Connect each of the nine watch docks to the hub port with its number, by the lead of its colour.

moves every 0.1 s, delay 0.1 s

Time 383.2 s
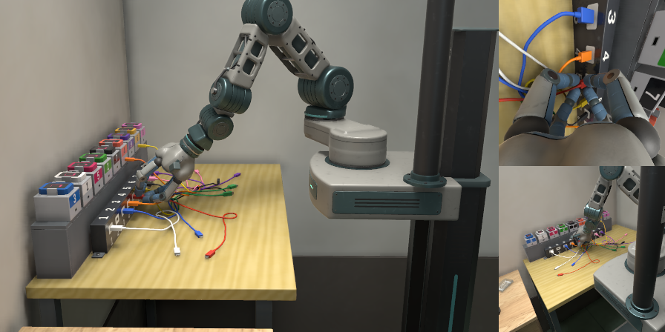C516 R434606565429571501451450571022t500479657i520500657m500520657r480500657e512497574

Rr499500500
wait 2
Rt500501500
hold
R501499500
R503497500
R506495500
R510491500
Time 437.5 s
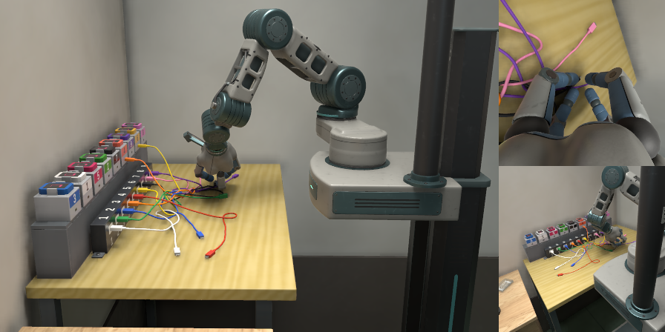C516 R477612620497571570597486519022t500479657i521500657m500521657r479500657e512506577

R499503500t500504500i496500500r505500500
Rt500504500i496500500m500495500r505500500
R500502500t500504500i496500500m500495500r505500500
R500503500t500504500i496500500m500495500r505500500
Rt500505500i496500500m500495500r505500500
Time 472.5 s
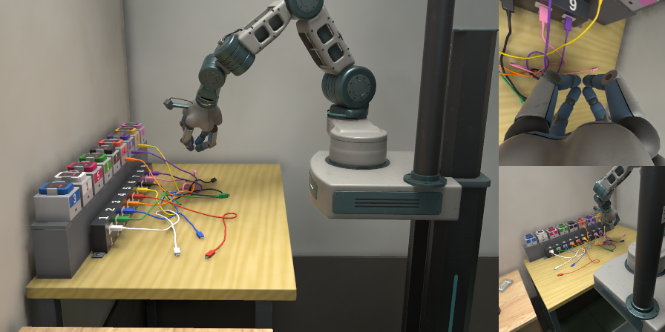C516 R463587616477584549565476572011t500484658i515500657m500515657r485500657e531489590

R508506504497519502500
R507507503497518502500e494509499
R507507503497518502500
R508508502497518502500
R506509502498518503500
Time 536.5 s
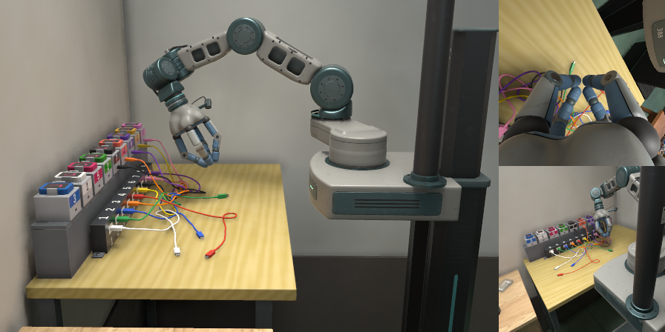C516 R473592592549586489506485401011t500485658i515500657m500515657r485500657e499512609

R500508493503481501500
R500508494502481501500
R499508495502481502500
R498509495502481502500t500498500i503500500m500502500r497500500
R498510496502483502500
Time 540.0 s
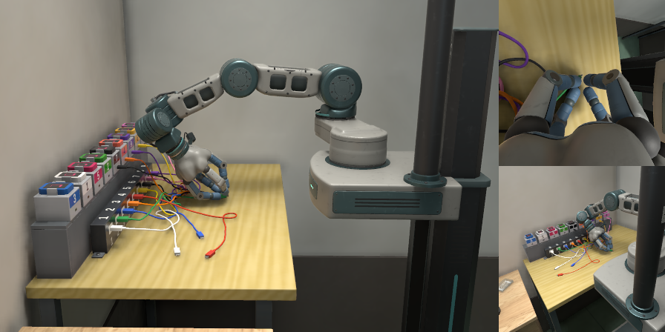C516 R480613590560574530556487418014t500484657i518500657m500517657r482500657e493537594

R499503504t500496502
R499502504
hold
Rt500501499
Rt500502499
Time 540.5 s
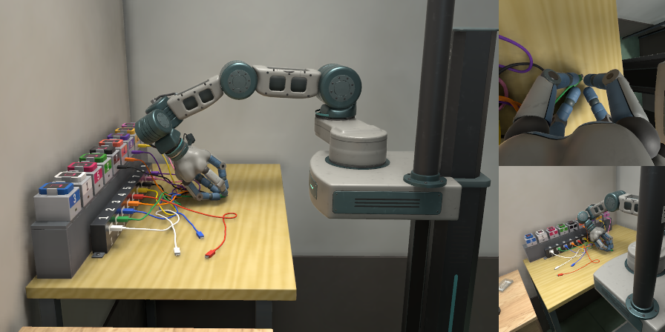C516 R480614592560574529556487418018t500480658i518500657m500517657r483500657e493539595

Rr499500501
hold
hold
R500501501t500501500r499500501
R500502501t500505500i495500500m500496500r504500501
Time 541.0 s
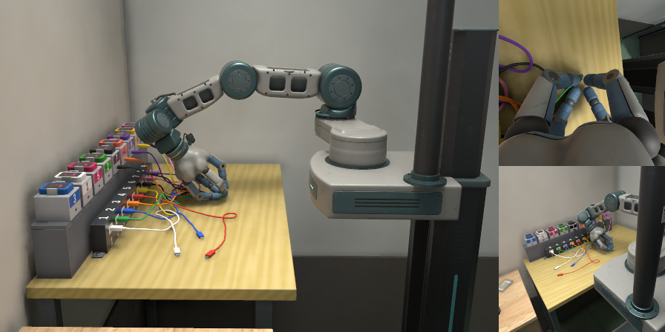C516 R480614592560574529556487418016t500482658i518500657m500517657r483500657e493539595

R500503501t500505500
R500503501t500506500m500496500r504500501
R500504501t500500499i495500500m500496500r505500500
R500505501t500500499i495500500m500496500r506500499
Ri495500500m500495500r507500499
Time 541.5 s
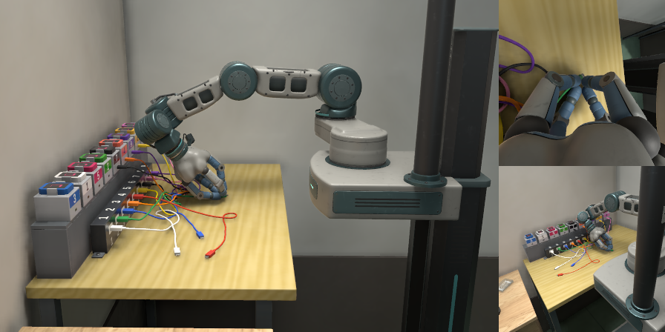C516 R479614592560574530556487418009t500484658i512500658m500512658r487500658e493539595

Ri494500500m500495500r507500499
R501503501m500494499
R501502501t500505498i491500495m500492495r509500495
R502498501t500514493i479500486m500479486r522500486
R502494501t500522487i468500475m500468476r533500475
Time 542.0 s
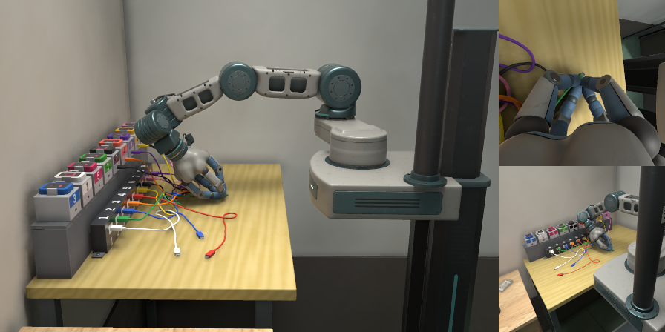C516 R480614592560574530556487418008t500484658i509500658m500511658r490500658e493539595

R502488501t500524485i466500473m500465474r535500473
R503484501t500520488i474500481m500473481r527500480
R505483502t500514492i483500488m500481488r518500488
R506484502t500512493i485500490m500483490r516500490
R505488502t500512494
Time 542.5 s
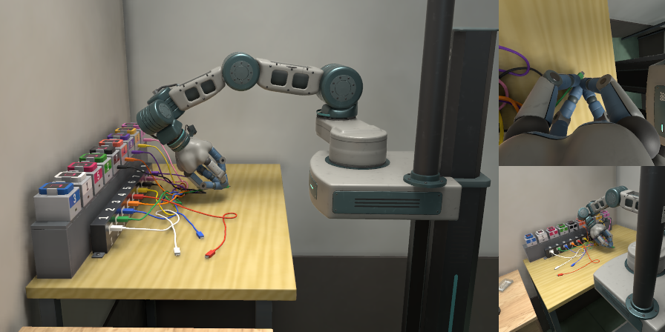C516 R482606593560574529556487418008t500483658i508500657m500511658r492500657e496531596

R503492501
hold
R501499500
hold
hold
R501497499500503500500
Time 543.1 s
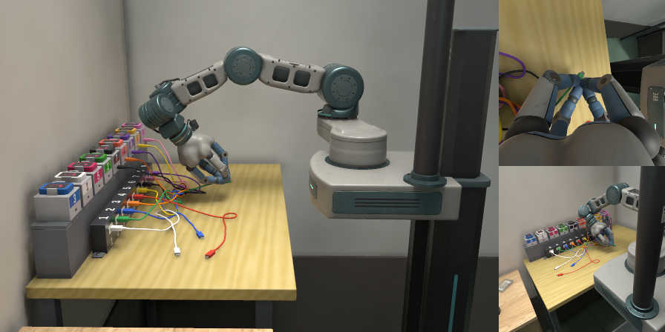C516 R483604593560574529556487418008t500483658i508500657m500511658r492500657e496529596

R501494499501506500500
R502491497501510500500
R503488495500514500500
R502486493500517500500
R501486492501519500500t500513493i483500489m500481488r517500489
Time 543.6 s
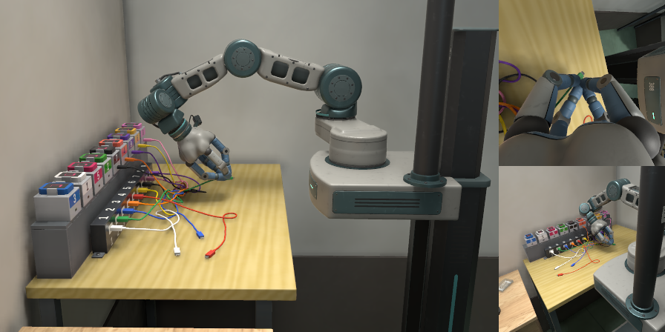C516 R484600591564574519542487410008t500483658i508500657m500511658r492500657e496520599

R499487490501520499500t500512494i484500491m500483490r516500491
R499488489500520499500
R498489488500519500500
R497489488501519500500
R496490488501520500500
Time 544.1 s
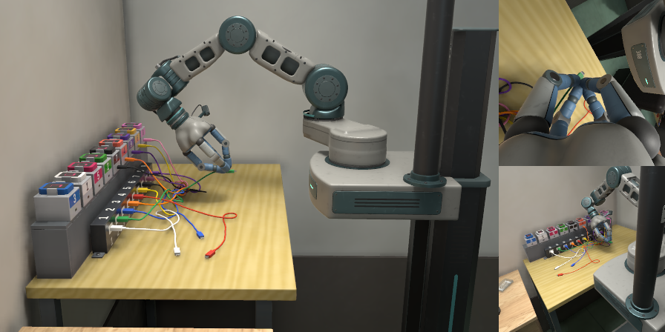C516 R483593585567574497507489401008t500483658i508500657m500511658r491500657e493506600

R495491488500520500500
R495491489500520499500
R495491488500520499500
R494492488500520499500
R493493488501519500500
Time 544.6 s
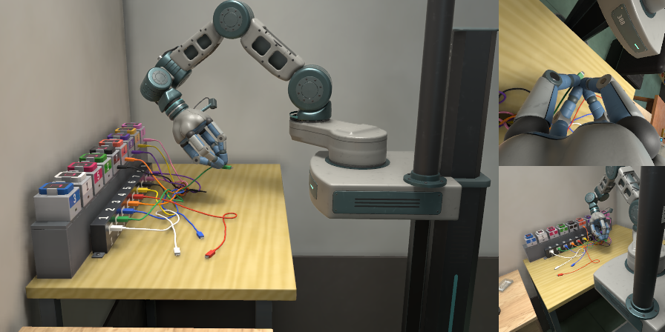C516 R481588578562573473471490405008t500483658i508500657m500511658r491500657e491499602

R492493488501519499500
R492493488500520499500
R492494489500520499500
R492494489500520500500t500513493i483500489m500481489r518500489
R491495489500520500500t500512494i484500490m500482490r516500490
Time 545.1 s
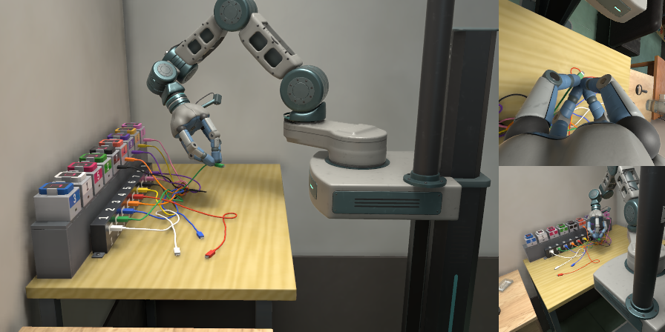C516 R476585571550573454439492421008t500483658i508500657m500511658r491500657e494495603

R490495489500520500500t500513493i483500489m500481489r518500489
R489495489500520499500t500512494i485500490m500483490r516500490
R489495489500519499500
R489496490500519500500
R489496490500520500500
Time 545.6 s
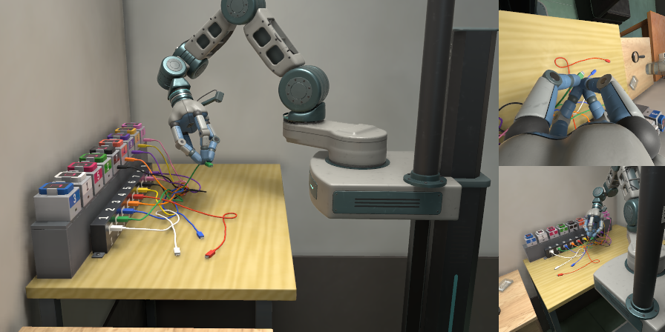C516 R470582564531573439415493448009t500483658i508500657m500511658r492500657e499491603

R489496491500520499500t500513493i483500489m500481488r517500489
R488497491500520499500t500512494i484500491m500482490r516500491
R487497491500520500500
R488497491500520500500
R488497492499520500500t500515492i481500488m500479487r519500488
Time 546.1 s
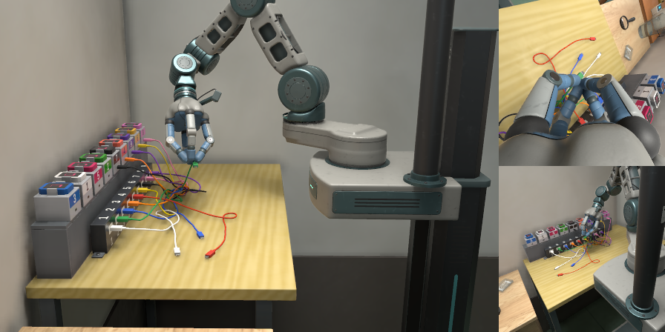C516 R463581559508573432402494482009t500483658i508500657m500511658r492500657e506486601

R488498492499520500500t500513493i483500489m500481489r517500489
R488498493500519499500t500512494i485500491m500482490r516500491
R488498493500519499500t500513493i483500489m500481488r517500489
R487498493500520500500t500512494i485500491m500482490r516500491
R487499494500520500500
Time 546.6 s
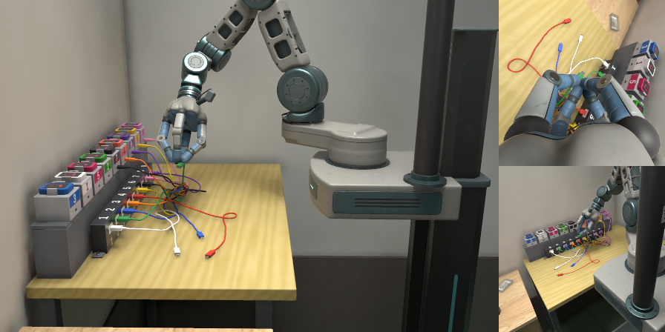C516 R456580555484573433402495518009t500483658i508500657m500511658r492500657e512482596

R487499495500520500500
R487499494500520500500
R488500495499520499500t500515492i481500488m500479487r519500488
R488500495499520499500t500517491i478500485m500476484r522500485
R488501496500519500500t500512494i485500491m500482490r516500491e513498487
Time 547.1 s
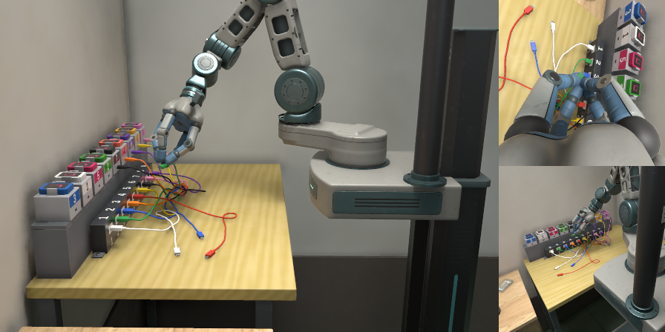C516 R449580552462573443415496552009t500483658i507500657m500511658r492500657e518479588

R488501496500519500500t500514492i481500488m500479487r519500488e514498489
R488501497500520500500t500517491i478500485m500476485r522500485e513499493
R488501496500520500500t500519489i475500482m500473481r525500482e510498495
R488501497500520500500t500521488i472500480m500470479r528500480e507499495
R488501498499520500500t500523486i470500477m500467476r531500477e504499492
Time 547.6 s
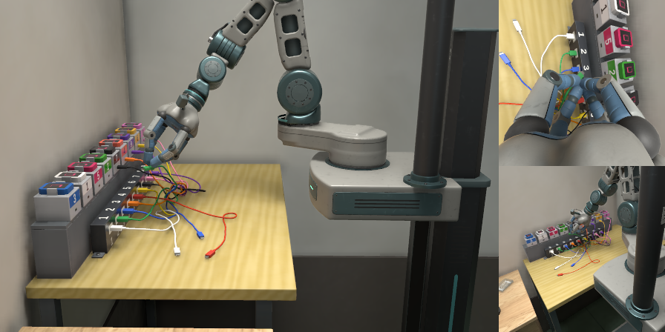C516 R442580550445573459439497579008t500483658i507500656m500511657r492500657e523478585

R488502497499520500500t500524485i468500475m500466474r532500475e500500489
R489503497500520499500e496500486
R489504498500520500500e493500482
R488504498500520500500e489501480
R489505499500518500500e487502480
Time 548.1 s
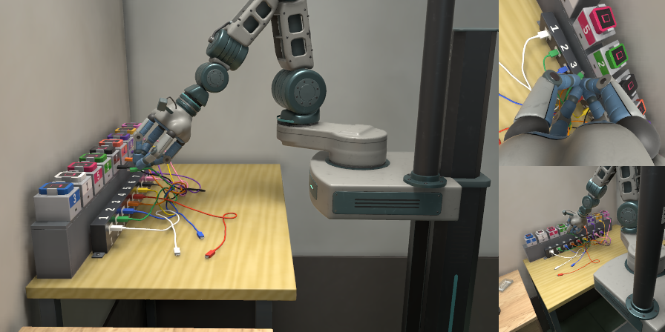C516 R436581550435572478467498594008t500483658i507500656m500511657r492500657e522478579

R490504500500515500500e487502482
R489505499500511500500t500522487i472500479m500469478r529500478e486504485
R488506498500507500500t500520489i475500482m500472481r526500482e485505489
R489505498t500515493i482500489m500479488r518500489e488505494
R493504499500501500500t500512494i486500491m500483490r515500491e492504497
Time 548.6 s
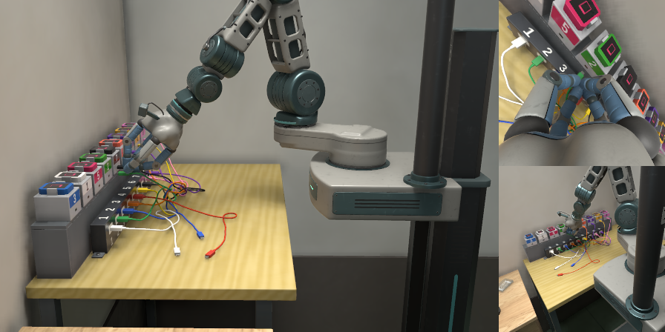C516 R429584549431573494491499600008t500483658i507500656m500511657r492500657e514481570

R496502500e496502499
Re498501500
hold
hold
R499500500498501500500
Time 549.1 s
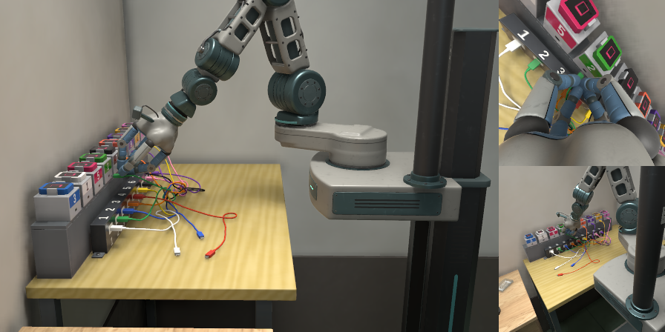C516 R427585549431572495491499600009t500483658i507500657m500511658r492500657e512481570

R498499500496502500500
R497499501
hold
R498500500499500500500
R497500500
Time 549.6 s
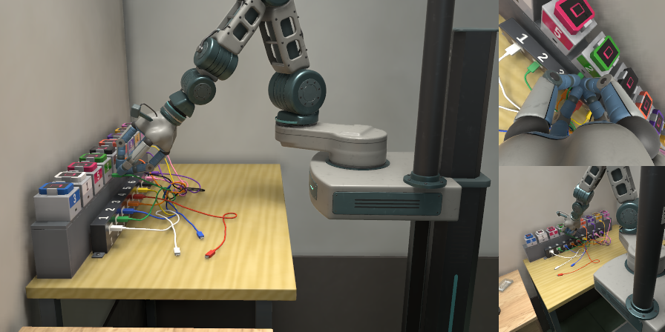C516 R426585549431572493493503600009t500483658i507500657m500511658r492500657e512481571

R497500500
R496500500t500513493i483500489m500480488r517500489
R496500500t500516492i480500487m500477486r520500487
R495500501t500518490i477500484m500474483r524500484
R495500501t500520488i474500481m500471480r527500481
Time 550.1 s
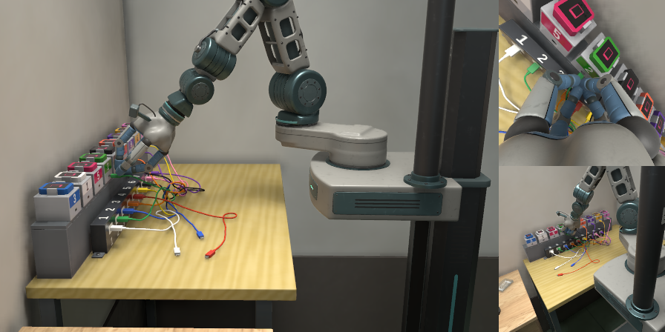C516 R426585549432573493493503600009t500483658i507500657m500511658r492500657e511482571

R494499500t500522486i471500478m500468477r530500478
Rt500524485i469500476m500465474r532500475
hold
hold
hold
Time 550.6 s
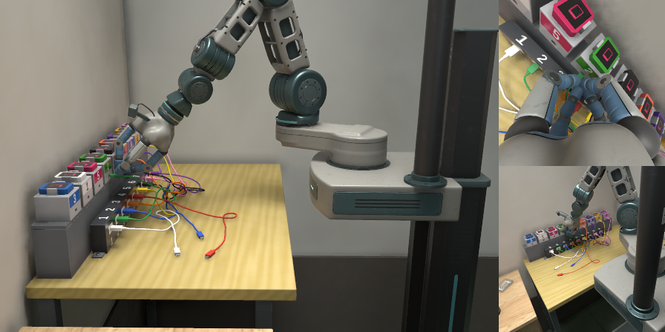C516 R425585549432573492492503600008t500483657i506500656m500511657r492500657e511482571

R495500501
R494500501
R493499501
hold
R496500500
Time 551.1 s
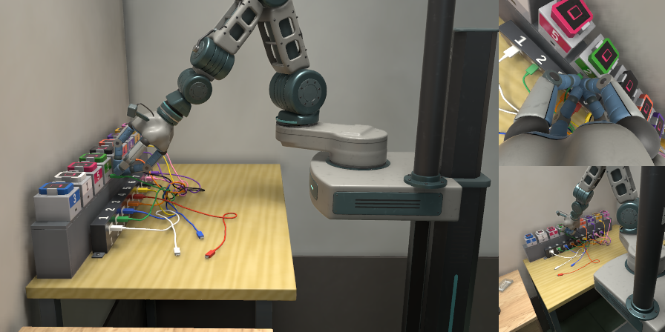C516 R424585549432573492492503600008t500483657i506500656m500511657r493500656e511482571

hold
hold
hold
hold
hold
hold
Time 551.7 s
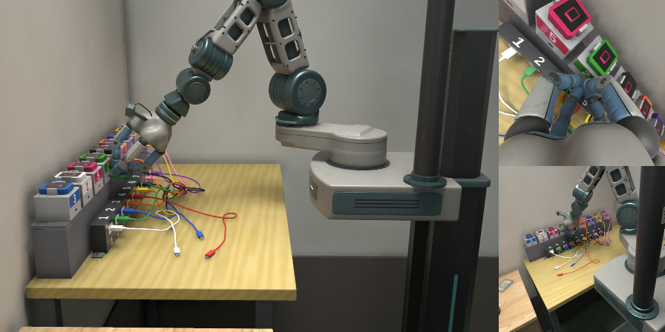C516 R424585549431572493493503600008t500483657i506500656m500511657r493500656e510482571

R500500500m500466474r531500476
R501500500t500517490i479500484m500476483r521500484
R501500500502499500500t500504496i499500495m500495494r501500495
R501500500504497500500t500495500i514500501m500510500r487500501
R502500499507494500500t500494501i515500502m500511501r485500502
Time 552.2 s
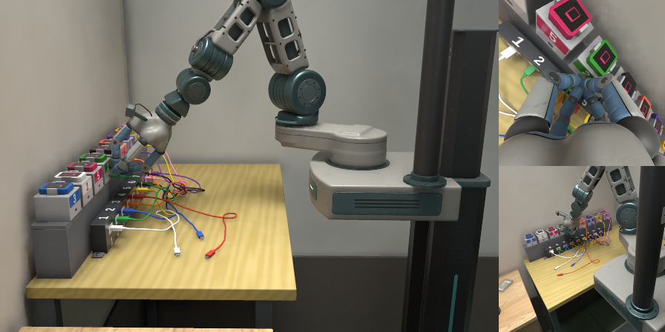C516 R424585549431572493491501600011t500483656i509500655m500513656r490500655e510482571

R503499498510492501500t500493502
R503499497512490501500t500497501m500505501
R502499496513490501500i504500501m500502500
R502501497513490501500i503500501
R502502496512490501500
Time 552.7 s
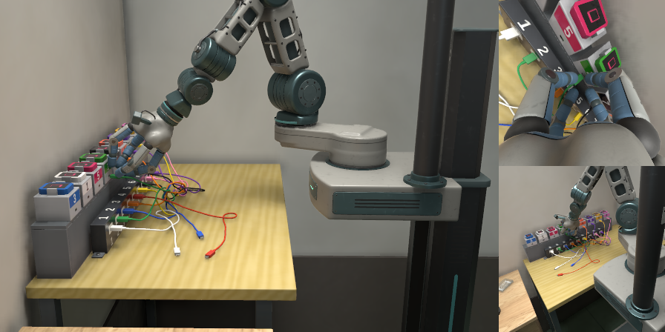C516 R425585548431572497474480594026t500477658i522500658m500522658r477500658e511482568

R502503497512491501500i501500500
R502503497513491500500
R501504497513490500500
R500504497512490501500
R500503498512490501500
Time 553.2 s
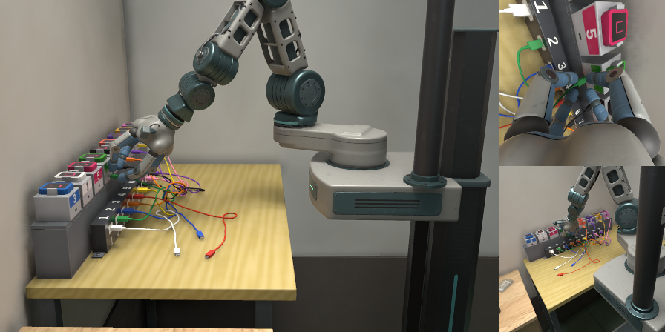C516 R426586547430571501459459581026t500477658i523500658m500522658r477500658e509483564

R500502499512491501500
R500502500507495500500
R500501500
R500500500500500500500
hold
Rt500506500i495500500m500495500r506500500
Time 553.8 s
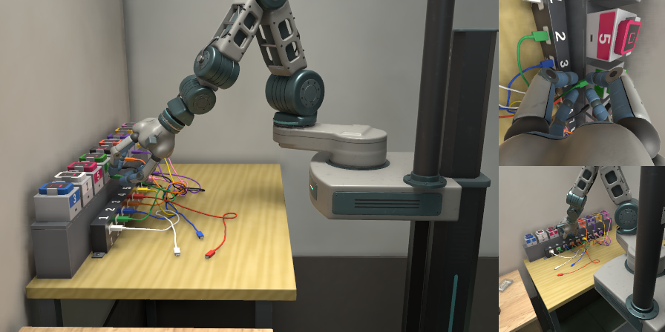C516 R426587546429571502453450573026t500477658i523500658m500522658r477500658e508483562

R501500501500499500500
R502500501500497500500t500506500i495500500m500495500
R502500501t500505500i495500500m500495500r506500500
Rt500502499i499500499m500499499r502500499
Rt500506497i492500496m500492496r508500496
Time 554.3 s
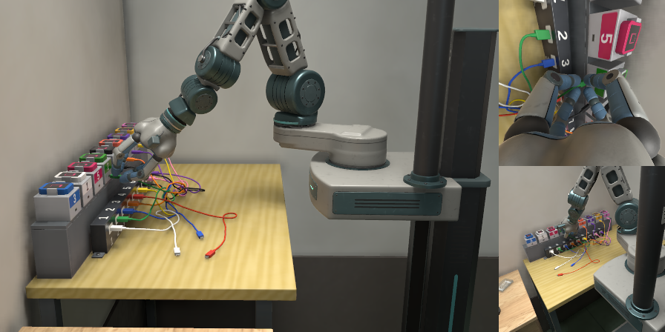C516 R426587547429571501451450571012t500485658i517500658m500516658r484500658e509483564

R499500500t500510495i486500493m500486493r514500493
R498499500t500511495i486500493m500485493r515500492
R496497500500501500500t500512494i486500493m500486493r518500491
R495497500i487500493m500487493r518500490
R494498500
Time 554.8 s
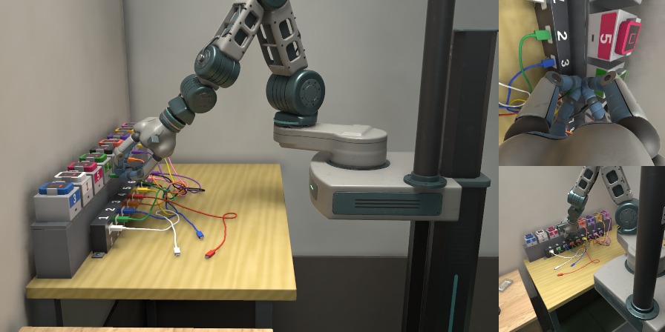C516 R426587546430571501451450572003t500487657i510500654m500509655r487500656e509483564

R493500500t500510495i489500494m500489494r516500492
R491500501i490500494m500490494r515500492
R490500501t500509496i491500495m500491495r514500493
R490499501
hold
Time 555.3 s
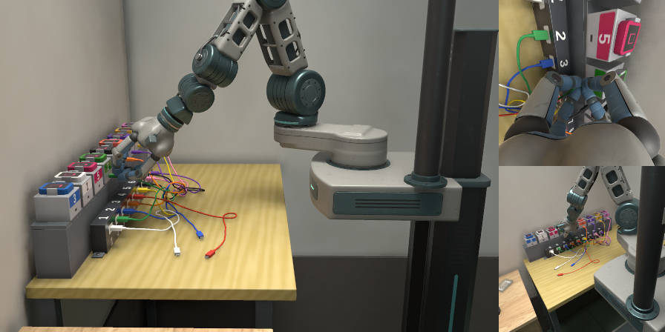C516 R425587546430572501451451572003t500487657i510500654m500509655r486500657e508483564

Rt500508496i492500496m500492496r513500493
hold
Ri493500496m500493496r512500494
hold
hold
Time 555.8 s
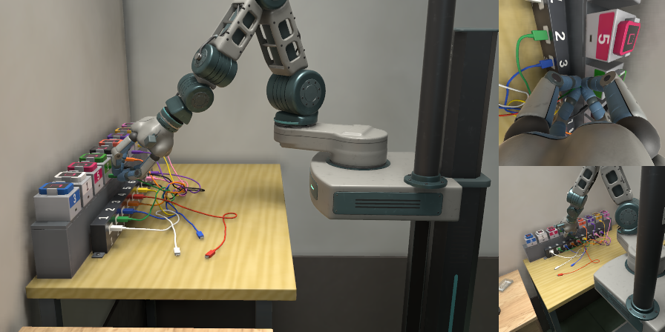C516 R425587546430572501451451572003t500487657i510500655m500510655r486500657e508483564

hold
R497500500
R501500500
R501500500t500504498i497500498m500498498r507500496
Rt500496500i506500501m500506501r498500499
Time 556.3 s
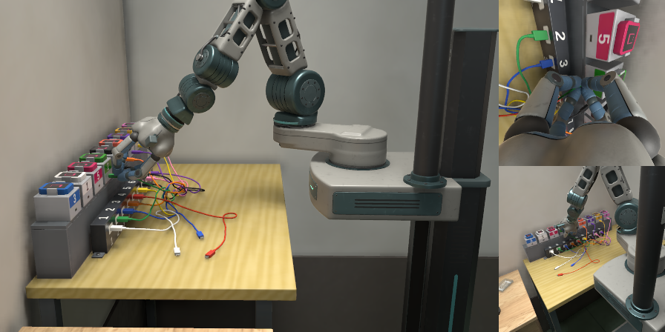C516 R425587546429571501451450572004t500487657i511500655m500510655r486500657e509483563

Rt500491501i511500503m500512503r492500501
Rt500491501i511500503r491500501
Rt500492501m500508502r492500501
Rt500497500r496500501
Rr499500500
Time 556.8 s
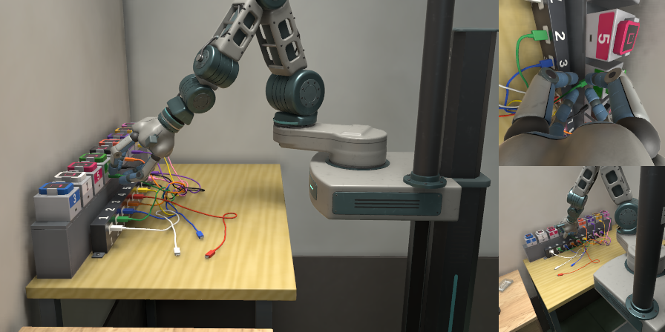C516 R425587546429571501451450572026t500476658i522500658m500522658r477500658e509483563

Rt500501500
hold
hold
R501500500
R501499500
R503497500
